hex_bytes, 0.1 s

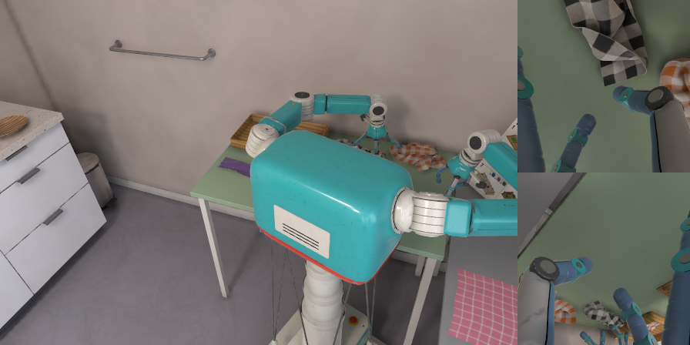R 564 929 1030, -24 94 22, -87 -31 37, 32, tips 0 -23 123, 90 0 114, 0 23 123, -96 0 108. L 409 995 1358, 9 99 9, 30 -12 95, 27, tips 0 21 123, 92 0 112, 0 -20 123, -95 0 110. Base. Camera 1095, -6 62 78, 100 9 0

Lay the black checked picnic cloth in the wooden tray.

800800800800800800BDE8008008008008008008008008008008008007F980080C81080780EC87800800800800800800800800800800800800800800800
